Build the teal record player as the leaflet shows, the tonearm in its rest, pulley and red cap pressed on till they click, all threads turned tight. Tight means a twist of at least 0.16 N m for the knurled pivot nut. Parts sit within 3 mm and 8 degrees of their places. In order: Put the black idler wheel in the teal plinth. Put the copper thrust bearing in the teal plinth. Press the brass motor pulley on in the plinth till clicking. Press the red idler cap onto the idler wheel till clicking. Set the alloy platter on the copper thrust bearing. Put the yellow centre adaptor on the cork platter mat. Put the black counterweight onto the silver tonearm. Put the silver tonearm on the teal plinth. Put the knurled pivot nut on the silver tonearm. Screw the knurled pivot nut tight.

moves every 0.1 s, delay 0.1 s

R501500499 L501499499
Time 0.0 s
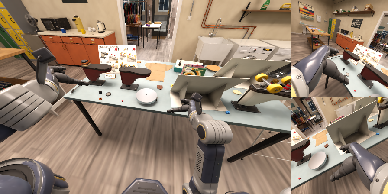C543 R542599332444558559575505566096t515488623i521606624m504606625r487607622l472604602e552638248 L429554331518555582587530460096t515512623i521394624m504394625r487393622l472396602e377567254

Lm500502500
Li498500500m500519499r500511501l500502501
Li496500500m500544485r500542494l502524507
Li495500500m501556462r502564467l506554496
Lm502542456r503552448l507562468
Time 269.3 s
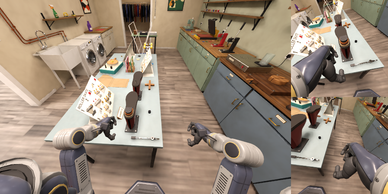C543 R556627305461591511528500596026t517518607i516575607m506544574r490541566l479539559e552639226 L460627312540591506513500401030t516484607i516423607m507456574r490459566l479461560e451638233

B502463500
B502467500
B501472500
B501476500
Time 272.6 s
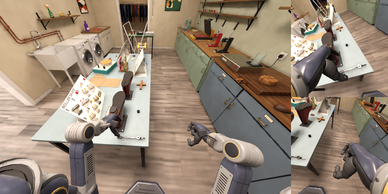C543 R557627305461591511528500596026t517518607i516575607m506544574r490541566l479539559e553639226 L464628319529595507506506400052t515500624i515409626m507456574r490459566l479461560e451639237

L520503527505508515500t500487500i500510500
L520503527506509515500t500487500i500512500
L518504526506509514500t500489500i500512500
L516506526506508514500t500497500i500504500m500500499r500500499
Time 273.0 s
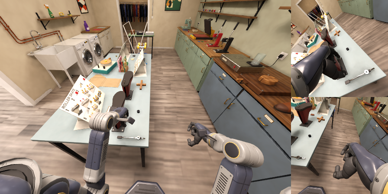C543 R557627305461591511528500596026t517518607i516575607m506544574r490541566l479539559e552639226 L472630332508599512490512401031t515485624i515421626m507456574r490459566l479461560e451639248

L515507526506508515500t500501500i500503500m499500500
L514509525505509515500t500498500i500502500
L511511525505509514500i500506499
L509512524506508514500t500498500i500502500
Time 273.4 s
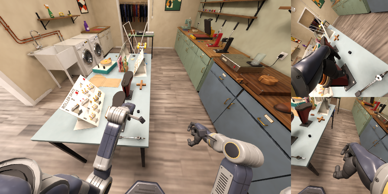C543 R557627305461591511528500596026t517518607i516575607m506544574r490541566l479539559e552639226 L478635345485597520472515405025t515481624i515427625m506457574r490459566l479461560e452637256

L507514524506508515500t500497499i500505499
L505516524506509515500t500499500i500499500r500500501
L503518523506509514500
L500520523506508514500
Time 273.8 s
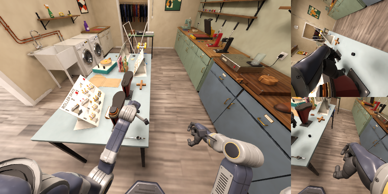C543 R557627305461591511528500596026t517518607i516575607m506544574r490541566l479539559e552639226 L480641357467589531457515411022t515479624i516428625m506457574r490459566l479461560e453637259

L498521523506508515500
L497522522506509515500
L497523522505509514500
L497523522505509514500
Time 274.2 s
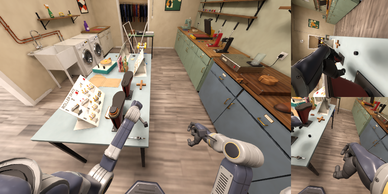C543 R557627305461591511528500596026t517518607i516575607m506544574r490541566l479539559e552639226 L478651368453577542443509419023t515479624i516427625m506456574r490459566l479461560e452636261

L497523523506509514500
L497524522506509515500
L499525521505508514500
L504529520504505509500
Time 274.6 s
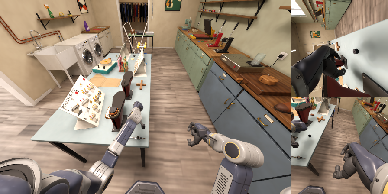C543 R557627305461591511528500596026t517518607i516575607m506544574r490541566l479539559e552639226 L477660377444563553432502426023t515479624i516427625m506456574r490459566l479461560e452636263

L509532518
L510528512501501500500
L508520507
L504510503
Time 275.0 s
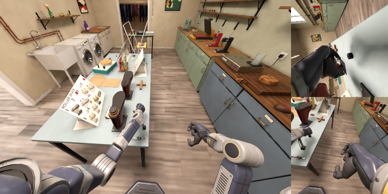C543 R557627305461591511528500596026t517518607i516575607m506544574r490541566l479539559e552638226 L481672384442559557430500429023t515479624i516427625m506456574r490459566l479461560e454634269

hold
L499499499500500500500
hold
L500501500
L503507504
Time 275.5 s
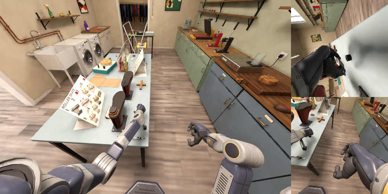C543 R557627305461591511528500596026t517518607i516575607m506544574r490541566l479539559e552638226 L481674385442559557430500429023t515479624i516427625m506456574r490459566l479461560e455633271

L507513507
L506515506
L503514504
L502512501
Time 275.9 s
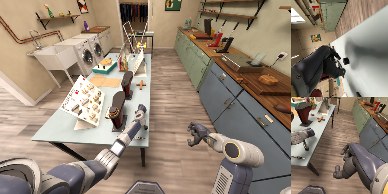C543 R557627305461591511528500596026t517518607i516575607m506544574r490541566l479539559e552638226 L483679388442559557430500429023t515479624i516427625m506456574r490459566l479461560e457631275

L501511499
L499506499
L499501499
hold
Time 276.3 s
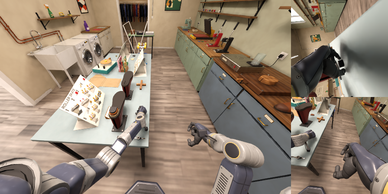C543 R557627305461591511528500596026t517518607i516575607m506544574r490541566l479539559e552638226 L484683388442559557430500429023t515479624i516427625m506456574r490459566l479461560e458630276

hold
Lt500495500i500504500
hold
Lt500495500
Lt500496500i500504500
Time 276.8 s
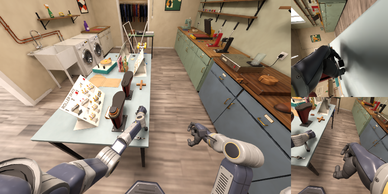C543 R557627305461591511528500596026t517518607i516575607m506544574r490541566l479539559e552638226 L484683388442559557430500429017t515475624i516430625m506457574r490459566l479461560e458630276

Lt499496500i499504500
Lt499496500i499504500
Lt500496500i500504500
Lt501500500i500501500
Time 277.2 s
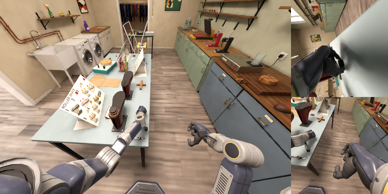C543 R557627305461591511528500596026t517518607i516575607m506544574r490541566l479539559e552639226 L484683388442559557430500429012t515471624i515433625m506457574r490459566l479461560e458630276

Lt501493498i501508498m501500499r500500499l500500499
Lt501486495i502515495m501500497r500500497l501500497
Lt502480493i503519493
Lm500500497r500500497
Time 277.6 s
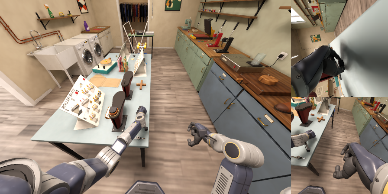C543 R557627305461591511528500596026t517518607i516575607m506544574r490541566l479539559e552638226 L484683388442559557430500429009t515470624i515435625m507457572r490459565l479461558e458630276

Lt501482494m500500497r500500497l501500497
Li502518494m500500497
Lm500500497r500500497
Lm500500497r500500497l500500498
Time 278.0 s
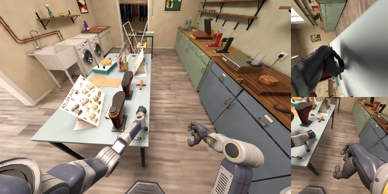C543 R557627305461591511528500596026t517518607i516575607m506544574r490541566l479539559e552638226 L484683388442559557430500429009t515469624i515435625m507456569r491460561l480461555e458630276

hold
Rt500499501i500501502m500500501 Lm500500497r499499497l500499498
Rt501495508i500507510m499501511
Rt503486516i501519517m498509532
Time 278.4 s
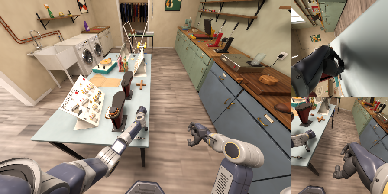C543 R557627305461591511528500596027t517518607i516576609m506543575r490541566l479539559e552638226 L484683388442559557430500429009t515469624i515435625m507456565r490459558l479460553e458630276

Rt499476516i505525514m499538547 Lm500499498r500499499l500499499
Rt499475508i507520506m501559538
Rt499484501i506508501m502547519
Rt498493498i504504499m502528502 Lr500499499l500499499
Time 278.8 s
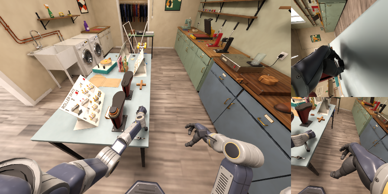C543 R557627305461591511528500596088t517492624i521603625m505588625r490541566l479539559e552638226 L484683388442559557430500429009t515469624i515435625m507455563r490458557l479459551e458630276

Rm500511499
hold
Ri500502499
Rm500501500
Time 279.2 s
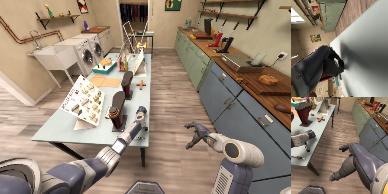C543 R557627305461591511528500596096t515488623i524602625m506606625r490541566l479539559e552638226 L484683388442559557430500429009t515469624i515435625m507455563r490458556l478458551e458630276

hold
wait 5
R490504500500499501500t500506501i500500499m500497500 L499493499
R479510502500498501500t500516502i500492500m500489501 L498486497
R470514503501497501500t500517501i500492499m500487500 L493478492
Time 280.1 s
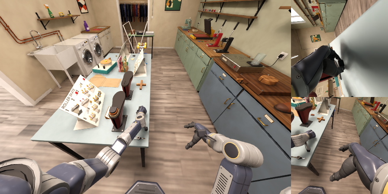C543 R555628305460591511528501596096t515489623i523601626m506606625r490541566l479539559e552638224 L484682388442559557430500429009t515469624i515435625m507455563r490458556l478458551e458630275

R465516503501497502500t500514501m500488500 L488471487
R463517503501497502500t500512500i501493499m500489500 L485462483
R463517504501497502500t500515500i501488500m500488500 L483458480499499499500
R464517504501497502500t500513500i500487500m500488500 L487462478496497495500
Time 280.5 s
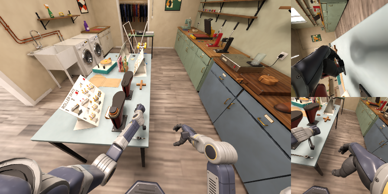C543 R539636307457590509522501597064t515510625i524589625m506588625r490541566l479539559e556636213 L479668382443559557430500429009t515469624i515435625m507455563r490458556l478458551e453635266

R464517504501496502500t500504500i500488500m500488500 L493468476493496490500
R464517504501496503500t500502500i500495500m500495500 L498472473491495486500
R464517504501497503500t500502500i500495500m500495500 L500474472491495485500
R464517504501497502500t500501500i500499500m500499500 L500475471490495485500
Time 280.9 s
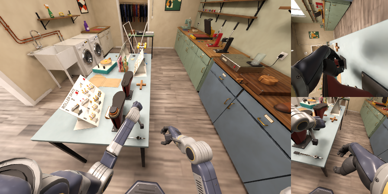C543 R525643309454588508517501598043t515518625i524576625m506576625r490541566l479539559e558636212 L476656373449571549433503425009t515469624i515435625m507455563r490458556l478458551e452636262

R464517504501496502500t500506499i499496500m500496499r500500498l500500499 L499475471490494485500
R464517504500496502500t500502500i500499500m500499500r500499500l501500500 L500475472490494485500
R464517505500497502500t500507499i500496500m500496499r500500499l500500499 L500476472490494485500
R464517505501497502500t500498500i500499500m500499500r500500501l500500501 L500476472490494485500
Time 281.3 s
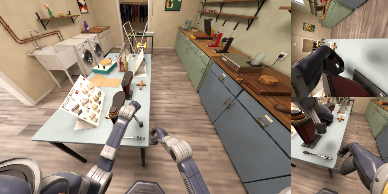C543 R508650311451587505512501599036t515523624i523573625m506573625r490540565l479539559e560637215 L477645360464587535440507420009t515469624i515435625m507455563r490458556l478458551e452637260

R465517504501497502500 L499476472490494484500
R468519505501497503500i500501500 L498476472490494484500
R473521507501497502500 L497478472489494485500
R482525511 L494480471489494485500
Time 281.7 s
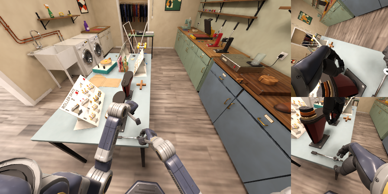C543 R492660314448585503506500600036t515521624i523572625m506572625r490540566l478539560e560638224 L478634346486597518450509414009t515469624i515435625m507455563r490458556l478458551e452637260

R492528515 L491483470490494484500t500482494r500499499
R498524514500500501500 L487488469490495484500
R501517510 L483491469489495485500
R502509504 L478494468489494485500
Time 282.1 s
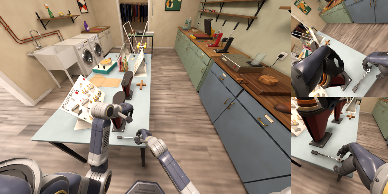C543 R488671320447585503505500600037t515521624i524573625m506572625r490540566l478539560e558639228 L474628332509600504458507410009t514469624i515435625m507455563r490457556l478458550e451637258

R501503501 L475497467490494484500
L474499468490494485500
R500499499 L475501470490495486500
L480501477492496489500
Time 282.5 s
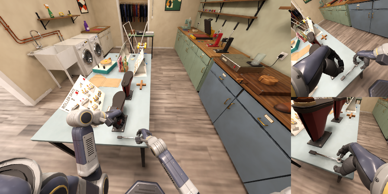C543 R488672321447585503505500600037t515521624i524573625m506572625r490540566l478539560e558639228 L464627318531595492467503406009t513469624i515435625m507455563r490457555l478458550e450638251

L486500484494497492500
L493500491
hold
L500500499499500500500
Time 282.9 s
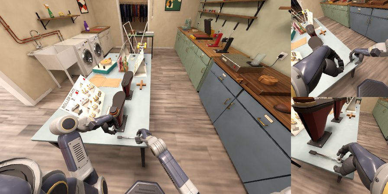C543 R488672321447585503505500600037t515521624i524573625m506572625r490540566l478539560e558639228 L460627312540591488470500405009t513469624i515435625m507455563r490457555l478458550e450639249

hold
R501500500
R501506506 Lt503482494
R502512512
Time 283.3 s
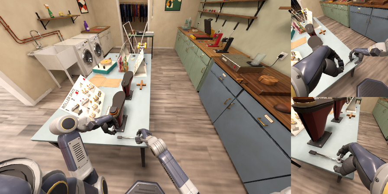C543 R488673321447585503505500600037t515521624i524573625m506572625r490540566l478539560e558639229 L459627312540591487470500405009t513469624i515435625m507455563r490457555l478458550e450639249

R502514511
R501514506
R501513502 L501499499
R501512499
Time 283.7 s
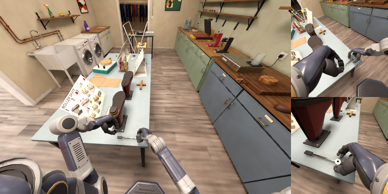C543 R488679325447585503505500600037t515521624i524573625m506572625r490540566l478539560e557639231 L459627312540591487470499405009t514469624i515435625m507455563r490457555l478458550e450639249

hold
R500502498
R500500499
hold
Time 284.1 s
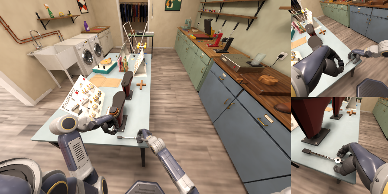C543 R489682326447585503505500600037t515521624i524573625m506572625r490540566l478539560e557639231 L460627312540591487470500405009t514469624i515435625m507455563r490457555l478458550e450639249

Rt500504500i500496500m500497500
Rt500505500i500495500m500496500
Rt500505500i500495500
Rt500504500i500495500m500496500
Rt500504500i500495500m500496500
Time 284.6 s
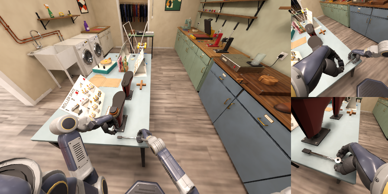C543 R489682326447585503505500600027t515526624i524568625m506569625r490540566l478539560e557639231 L460627312540591487470499405009t514469624i515435625m507455563r490457555l478458550e450639249

Ri500495500m500496500
Rt500504500i500495500m501496500
Rt500504500i500495500m501496500
Rt500499500i500500499m500496500
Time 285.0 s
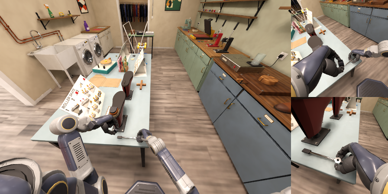C543 R489682326447585503505500600019t515529624i524563626m506564625r490540566l478539560e557639231 L460627312540591487470499405009t514469624i515435625m507455563r490457555l478458550e450639249

Rt500501499i500498499m499500500
Rt501510498i499494499m499497499r500500499l501500499
Rt502519494i499490497m500494497r500500497l501500497
Rt502524492i498488496m500491496
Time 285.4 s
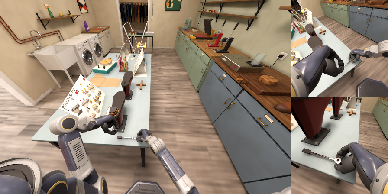C543 R489682326447585503505500600017t515530624i524562626m506562625r490540565l479539559e557639231 L460627312540591487470499405009t514469624i515435625m507455563r490457555l478458550e450639249

Ri498488496m500491496r500500497
Ri497487496m500490496r500500497l501500498
Rl501500498
Rr500500497l500500498
R500498499r500500497l500500498
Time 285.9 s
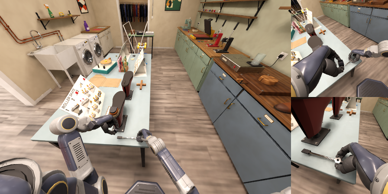C543 R489682326447585503505500600016t515531624i524561626m507562625r490540561l479539555e557639231 L460627312540591487470499405009t514469624i515435625m507455563r490457555l478458550e450639249

R500493499
R500486498r500501497l500501498
R500477496
R502469493
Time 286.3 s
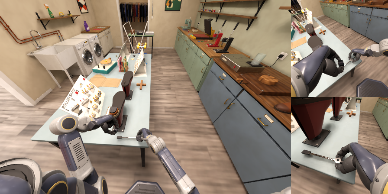C543 R489676325447585503505500600016t515531624i524561626m507562625r490541558l479540553e557639231 L460627312540591487470499405009t514469624i515435625m507455563r490457555l478458550e450639249

R512464490r499501499l500501499
R524464488500499500500 Lt503482494
R535468487500497500500
R543472487500497500500r500501499l500501499
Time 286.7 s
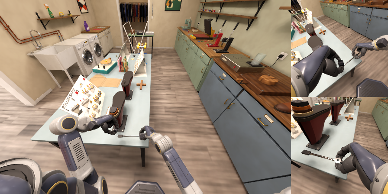C543 R498661320447585502504500600016t515531624i524561626m507562625r490542557l478541552e558638225 L460627312540591487470499405009t515469624i515435625m507455563r490457555l478458550e450639249

R546474487500497500500
R546474487500497500500
R546474487499497500500
R546474487499497500500
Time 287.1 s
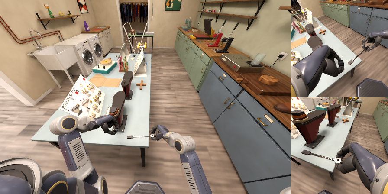C543 R518650315447585500500500600016t514531624i524561626m507562625r490542556l478542551e557637218 L460627312540591487470499405009t515469624i515435625m507455563r490457555l478458550e450639250

R545474487500496500500
R545474487500496500500
R546473487500497500500
R546474487500497501500
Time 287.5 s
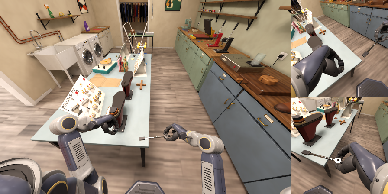C543 R537638310448585498496500600016t514531624i524561626m507562625r490542556l478542551e553638222 L460627312540591487470499405009t515469624i515435625m507455563r490457555l478458550e450639250

R544475488499497501500t504522492r500501500
R542476489499497500500
R533481491
R522487493500498500500
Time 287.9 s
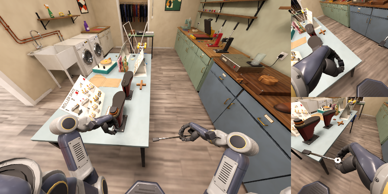C543 R553629306447585496492500600016t515531624i524562626m507562625r490543556l478542551e553639233 L459627312540591487470499405009t515469624i515435625m507455563r490457555l478458550e450639249

R512493496
R504497498
hold
hold
hold
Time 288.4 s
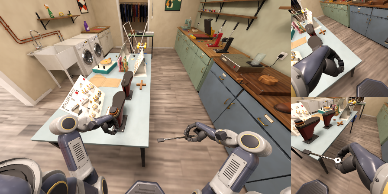C543 R557627304447585495491500600016t515531624i524562626m507562625r490543556l478542551e555639240 L459627312540591487470499405009t515469624i515435625m507455563r490457555l478458550e450639249

B500503500
B499507500
B499512500
B498518501
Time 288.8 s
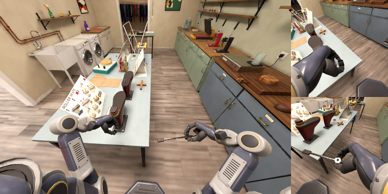C543 R557627304447585495491500600016t515531624i524562626m507562625r490543556l478542551e554639240 L459627312540591487470499405009t515469624i515435625m507455563r490457555l478458550e449639249

B498523501
B498527500
B497532500
B496537501
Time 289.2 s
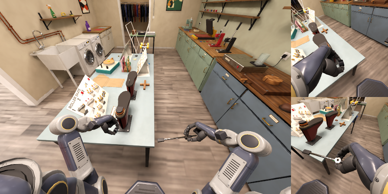C543 R557627304447585495491500600016t515531624i524562626m507562625r490543556l478542551e554639239 L459627312540591487470499405009t515469624i515435625m507455563r490457555l478458550e450639249

B496541501
B496545501
Rt503521493m499489495 B496549501
B495553501
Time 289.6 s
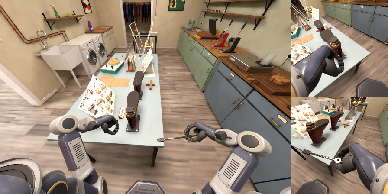C543 R557627304447585495491500600016t515531624i524562626m507562625r490543556l478542551e554639240 L459627312540591487470499405009t515469624i515435625m507455563r490457555l478458550e450639250

B495556501
B494559501
B494562501
B494565501
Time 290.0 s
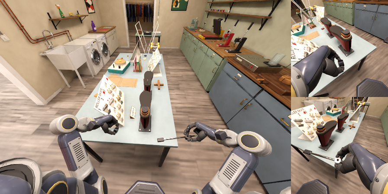C543 R557627304447585495491500600016t515531624i524562626m506562625r490543556l478542551e554639240 L459627312540591487470499405009t515469624i515435625m507455563r490457555l478458550e450639249

B494567502
B493568502
B493570501
B494571501
